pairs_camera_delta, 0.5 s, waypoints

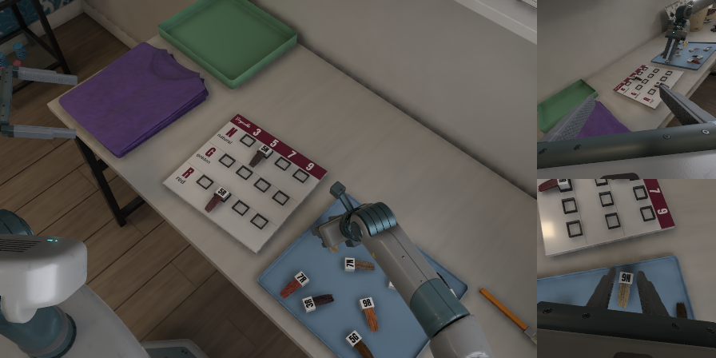R 133 112 1193, -26 10 96, 88 -39 27, 42. L -434 -160 1095, 92 4 40, 14 90 -41, 128. Base. Camera 1103, 2 -54 -84

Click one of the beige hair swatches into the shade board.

R: position x=+0 y=+6 z=+9 rotation rx=+0.2 ry=+0.3 rz=-0.3 grip=-42 | L: position x=+0 y=+0 z=+0 rotation rx=+0.1 ry=+0.0 rz=+0.0 | base forward=+0 left=+0 turn_left=+0.0
